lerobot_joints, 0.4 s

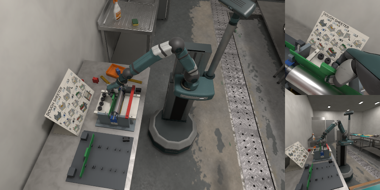R joints 72 23 105 14 24, 271 -560 187, 26 1 -97, -2 -100 -2, 3, tips 14 28 125, 18 45 122, 6 47 63. Torso joints 645. Base. Camera 1045 -270 1305, -59 -5 -80, -12 99 2
{"j1.pos": 72.0, "j2.pos": 23.4, "j3.pos": 104.6, "j4.pos": 13.5, "j5.pos": 24.5, "grip.pos": 3, "thumb_x.pos": 13.9, "thumb_y.pos": 28.5, "thumb_z.pos": 124.8, "index_x.pos": 17.9, "index_y.pos": 45.4, "index_z.pos": 121.9, "middle_x.pos": 6.2, "middle_y.pos": 47.1, "middle_z.pos": 63.2, "t1.pos": 645.4, "forward.pos": 0.0, "left.pos": 0.0, "turn_left.pos": 0.0}

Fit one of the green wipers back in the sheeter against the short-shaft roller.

{"j1.pos": 71.9, "j2.pos": 23.1, "j3.pos": 105.0, "j4.pos": 12.8, "j5.pos": 24.3, "grip.pos": 1, "thumb_x.pos": 17.4, "thumb_y.pos": 45.3, "thumb_z.pos": 120.5, "index_x.pos": 17.8, "index_y.pos": 45.1, "index_z.pos": 121.7, "middle_x.pos": 6.5, "middle_y.pos": 44.9, "middle_z.pos": 62.8, "t1.pos": 645.3, "forward.pos": 0.0, "left.pos": 0.0, "turn_left.pos": 0.0}
